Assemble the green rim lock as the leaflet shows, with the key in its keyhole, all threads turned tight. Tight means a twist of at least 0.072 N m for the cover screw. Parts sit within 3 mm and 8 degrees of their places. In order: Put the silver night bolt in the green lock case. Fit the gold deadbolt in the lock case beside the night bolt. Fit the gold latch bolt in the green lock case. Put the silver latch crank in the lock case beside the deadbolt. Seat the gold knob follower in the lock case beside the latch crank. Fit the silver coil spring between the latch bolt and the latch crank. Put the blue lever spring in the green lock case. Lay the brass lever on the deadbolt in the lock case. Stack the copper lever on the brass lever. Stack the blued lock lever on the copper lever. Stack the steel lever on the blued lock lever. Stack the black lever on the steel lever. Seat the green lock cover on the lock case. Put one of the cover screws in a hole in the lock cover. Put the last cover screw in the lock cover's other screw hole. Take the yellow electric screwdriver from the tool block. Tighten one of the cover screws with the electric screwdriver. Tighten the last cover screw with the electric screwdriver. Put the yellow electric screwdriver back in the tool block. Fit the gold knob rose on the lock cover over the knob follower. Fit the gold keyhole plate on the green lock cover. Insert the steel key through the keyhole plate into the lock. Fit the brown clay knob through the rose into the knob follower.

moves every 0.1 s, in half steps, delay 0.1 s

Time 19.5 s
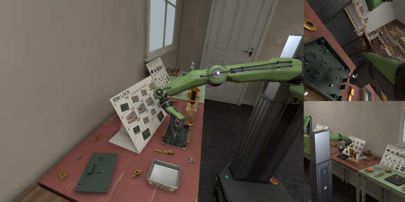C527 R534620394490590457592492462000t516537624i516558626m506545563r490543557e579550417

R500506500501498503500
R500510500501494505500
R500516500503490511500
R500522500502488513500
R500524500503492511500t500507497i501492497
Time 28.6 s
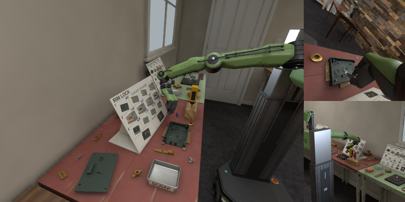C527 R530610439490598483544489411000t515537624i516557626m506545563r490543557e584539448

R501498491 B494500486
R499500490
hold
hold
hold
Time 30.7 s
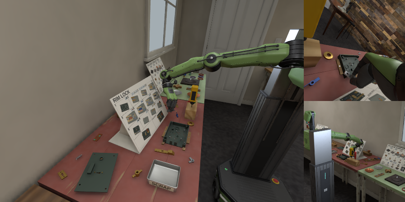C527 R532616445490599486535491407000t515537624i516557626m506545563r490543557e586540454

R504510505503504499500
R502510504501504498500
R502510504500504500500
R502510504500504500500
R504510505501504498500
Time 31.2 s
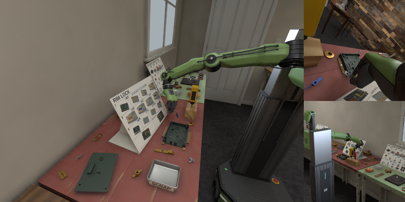C527 R532618446490599488532491406000t515537624i516557626m506545563r490543557e587541455

R502510504503504499500
R502510504503504499500t502508498
R503510502500504500500
R504510505500504500500
R502510504502504501500
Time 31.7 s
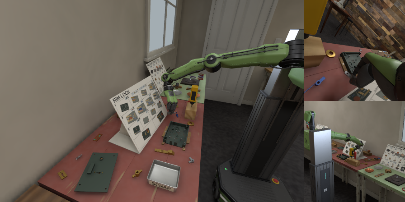C527 R533621447490599489528492404000t516537624i516557626m506545563r490543557e588542456

R502510504503504499500
R503512502501504498500
R505512503500504500500
R504510505502504501500
R502510504
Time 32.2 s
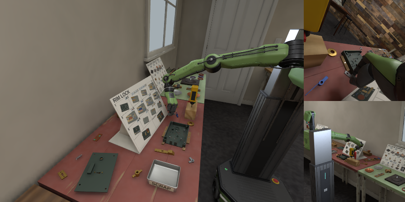C527 R534624448490599491525494403000t516537624i516557626m506545563r490543557e588543458

R503510502502504501500
R503510502
R503510502501504498500
R505510503503504499500
R504510505503504499500
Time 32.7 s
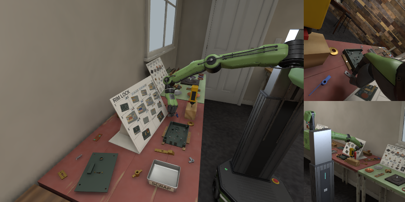C527 R535627449490599492522495403000t516537624i516557626m506545563r490543557e589543458

R502510504502504501500
R503510502
R503512499501502503500
R501512498
R501512498502500504500
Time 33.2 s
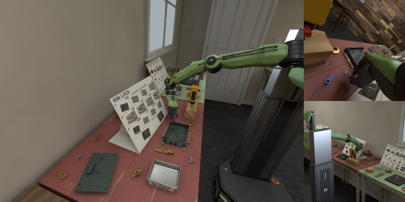C527 R535630449489599494520496402000t516537624i516557626m506545563r490543557e590544459

R500510500502500504500
R500510500501500505500
R500510500
R503510499501500503500
R502510501501500503500
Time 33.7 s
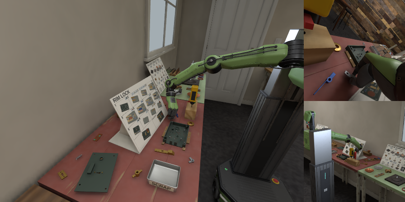C527 R535633449485599495520498402000t516537624i516557626m506545563r490543557e590545460

R500506500
hold
hold
Rt500508498i501493498
Rt500504499i500497499
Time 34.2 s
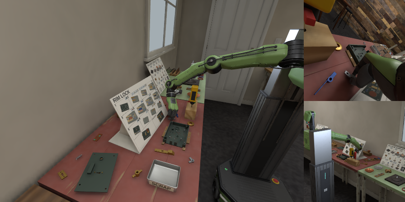C527 R535634449484599495520498402000t516537624i516557626m506545563r490543557e591545460

Rt500499500i500501500
Rt500498500i500501500
Rt501497500i500502500
Rt500496500i499504500
Rt500495500i499505500m500499503r500499503
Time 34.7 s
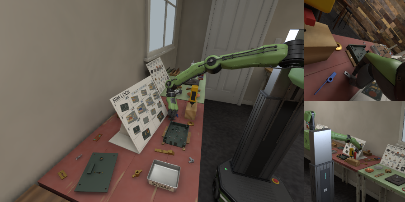C527 R535634449484599495520498402004t516533625i516560626m506545564r490543557e591545460

Rm500499505r500499505
Rm500500505r500499505
Rm500500504r500499505
Rm500501504r500499504
Rm500500502r500499503
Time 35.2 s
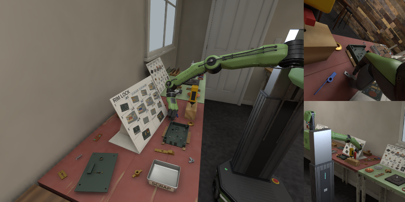C527 R535634449484599495520498402010t515530625i515564626m506544571r490541565e591545460

Rm500500502
R500498500m500500502
R500494500
R500484500499500495500m500500502
R499472502498500492500
R499464502496500491500m500499501
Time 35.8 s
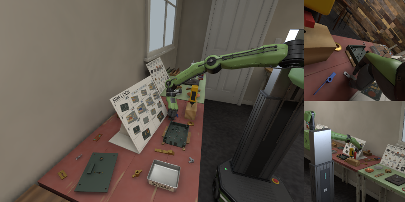C527 R535631449487599494520497402010t515530625i515564626m507544574r490540566e590544459

R500460500494500490500
R501470498496500491500
R500484500
hold
hold
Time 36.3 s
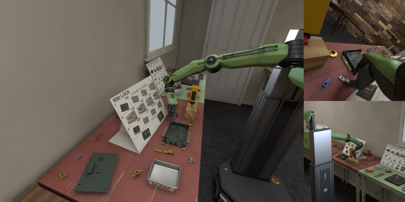C527 R535625449493599492519493402009t515530625i515564626m507543574r490540566e589543458

hold
R500502500t500499500i500501500
R499506502501502503500
R500510504501504503500
R499512506501504503500
R500510504501504503500
